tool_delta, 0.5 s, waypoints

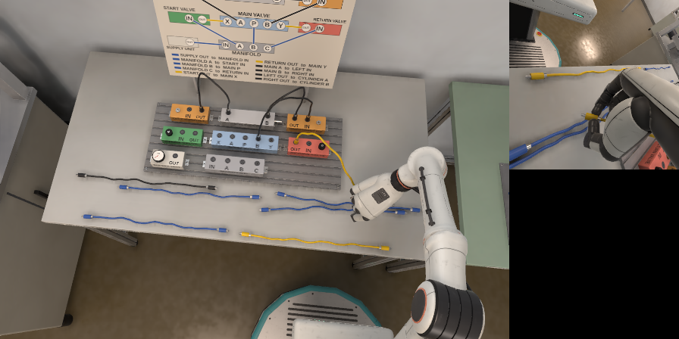R 355 1186 280, 3 98 19, -82 13 -55, 0, tips 24 52 154, 26 80 156, 10 64 89, -14 59 80, -31 59 73. Base. Camera 1230, 0 95 32, 100 0 0

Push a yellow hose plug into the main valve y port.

R382573488492466528500t504521489i505480487m500501499r499502499l500500500 B500500500
